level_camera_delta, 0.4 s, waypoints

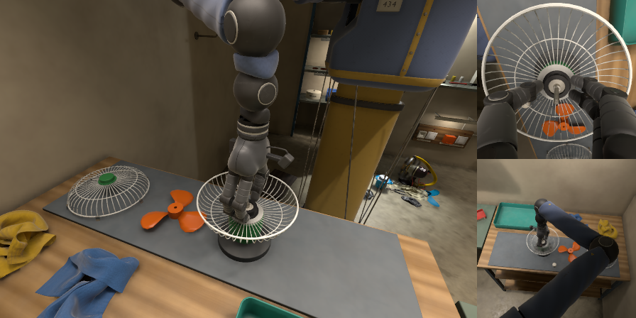R 35 355 393, 1 100 1, -54 1 -84, 48, tips 0 -36 177, 15 35 178, -15 35 178. Base. Camera 490, 2 51 86, 100 -4 0

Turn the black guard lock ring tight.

R497500501499414499502t500500500i500501500m500501500 B500501499
